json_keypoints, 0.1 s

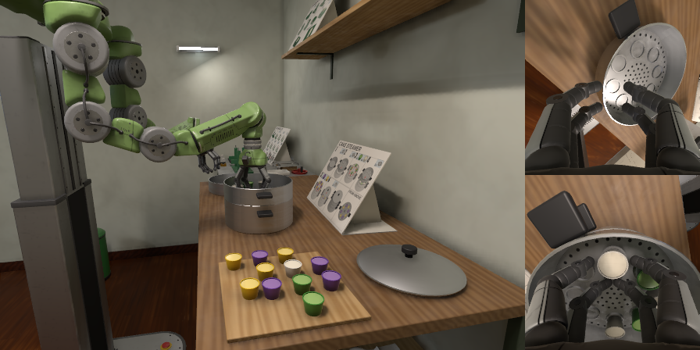R 515 -66 970, 1 0 -100, -91 42 -1, 50, tips 18 -33 146, 18 33 147, -18 8 147, -18 -8 147. L 390 529 943, 35 -22 -91, 77 -48 42, 29, tips 18 23 146, 18 -23 146, -18 -23 146, -18 23 147. Base. Camera 365 -1035 1242, 18 96 -21, 98 -19 -2
{"right": {"points": [514.4, -65.8, 1090.4, 546.8, -80.7, 970.6, 483.4, -51.6, 970.2], "thumb": [18.4, -32.8, 146.4], "index": [18.4, 33.0, 146.6], "middle": [-18.4, 8.2, 146.9], "ring": [-18.4, -8.2, 146.9]}, "left": {"points": [348.1, 555.2, 1052.1, 409.4, 516.8, 953.1, 371.2, 540.5, 932.6], "thumb": [18.3, 22.7, 146.3], "index": [18.4, -22.7, 146.0], "middle": [-18.4, -22.9, 146.2], "ring": [-18.4, 22.9, 146.6]}, "base": [0.0, 0.0, 0.000]}

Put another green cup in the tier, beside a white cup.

{"right": {"points": [515.1, -67.6, 1103.8, 547.4, -82.5, 984.0, 484.0, -53.4, 983.5], "thumb": [18.3, -32.7, 146.4], "index": [18.4, 33.1, 146.3], "middle": [-18.4, 8.0, 146.8], "ring": [-18.4, -8.0, 146.8]}, "left": {"points": [348.3, 555.2, 1052.0, 409.5, 517.0, 953.0, 371.4, 540.5, 932.6], "thumb": [18.3, 22.6, 146.3], "index": [18.4, -22.1, 146.0], "middle": [-18.4, -23.2, 146.2], "ring": [-18.4, 23.1, 145.9]}, "base": [0.1, -0.1, 0.000]}
